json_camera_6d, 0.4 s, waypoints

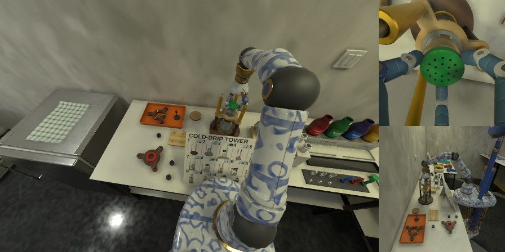R 231 -116 754, 0 59 80, -91 -34 25, 52, tips 0 -34 147, 30 17 147, -29 17 147. Base. Head 8 53. Camera 775, 0 -60 -80
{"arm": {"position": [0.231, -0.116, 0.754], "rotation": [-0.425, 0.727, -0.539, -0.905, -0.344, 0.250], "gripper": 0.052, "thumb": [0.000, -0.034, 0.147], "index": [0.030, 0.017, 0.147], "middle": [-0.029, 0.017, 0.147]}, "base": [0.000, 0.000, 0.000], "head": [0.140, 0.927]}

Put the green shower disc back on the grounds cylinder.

{"arm": {"position": [0.231, -0.116, 0.754], "rotation": [-0.430, 0.726, -0.536, -0.903, -0.343, 0.260], "gripper": 0.067, "thumb": [0.000, -0.042, 0.147], "index": [0.037, 0.021, 0.147], "middle": [-0.036, 0.021, 0.147]}, "base": [0.000, -0.001, 0.000], "head": [0.139, 0.927]}
